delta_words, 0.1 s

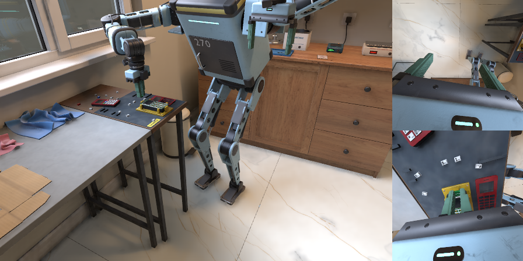R -265 463 1094, 0 100 0, 48 0 88, 13. L 214 194 791, 0 100 0, -76 0 65, 110. Base. Camera 1288, -1 52 85, 100 3 0

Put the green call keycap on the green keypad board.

R right 37 near 39 ccw 1 close 2 L right 0 B500500500
